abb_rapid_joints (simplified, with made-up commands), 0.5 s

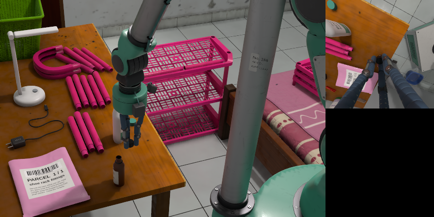R joints -65 29 41 84 -1 26 -135, 314 614 145, 1 0 -100, 36 -93 0, 22. Torso joints 167. Camera -724 90 1131, 75 30 -59, 40 -91 4
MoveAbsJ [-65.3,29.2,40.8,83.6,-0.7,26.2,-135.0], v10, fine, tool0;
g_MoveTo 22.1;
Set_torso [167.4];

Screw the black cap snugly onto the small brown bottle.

MoveAbsJ [-69.9,28.3,41.0,84.6,-0.6,26.1,-139.3], v150, fine, tool0;
g_MoveTo 11.7;
